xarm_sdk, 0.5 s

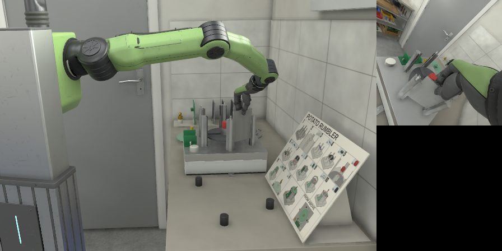R 456 -579 1004, 21 1 -98, 70 70 15, 0, tips 15 40 123, 23 53 125, 6 53 125, -11 43 56. Base. Camera -878 -632 1360, 94 19 -30, 20 -98 -2
arm.set_servo_cartesian([455.9, -578.7, 1004.1, 171.1, 8.0, 133.8])
arm.set_gripper_position(0)
arm.move_thumb(15.2, 40.4, 123.4)
arm.move_index(23.3, 53.2, 125.0)
arm.move_middle(6.3, 53.2, 124.7)
arm.move_ring(-10.8, 42.7, 55.9)
base.move(0.0, 0.0, 0.0)

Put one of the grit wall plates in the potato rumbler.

arm.set_servo_cartesian([456.2, -579.0, 974.3, 171.0, 7.8, 133.9])
arm.move_thumb(23.4, 88.4, 89.3)
arm.move_index(16.5, 23.3, 106.0)
arm.move_middle(3.3, 25.5, 104.7)
arm.move_ring(-10.8, 42.8, 55.8)
